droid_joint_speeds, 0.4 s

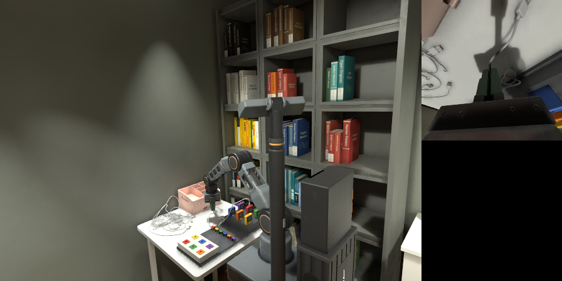R joints 9 39 88 0 54 25, 567 -80 76, -1 0 -100, -55 -83 0, 3. Torso joints 401. Base. Camera -495 832 762, 74 -65 -18, -67 -74 -6

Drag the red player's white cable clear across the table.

[0.11, 0.35, -0.32, 0.00, -0.02, 0.80, 0.98, 0.000, 0.000, 0.000, 0.000]
